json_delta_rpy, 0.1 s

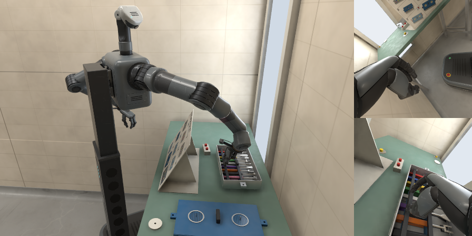R 454 -330 53, -23 14 -96, 62 78 -4, 18, tips 17 25 123, 26 73 124, 6 45 64, -14 43 57. L 112 378 29, 1 0 -100, -71 71 0, 19, tips 17 -29 123, 25 -65 124, 6 -64 124, -13 -40 67. Base. Camera -255 -1248 810, 38 83 -40, 91 -42 -1

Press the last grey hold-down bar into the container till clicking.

{"right": {"position": {"x": 0.2, "y": 0.2, "z": -3.0}, "grip": 0.02}}
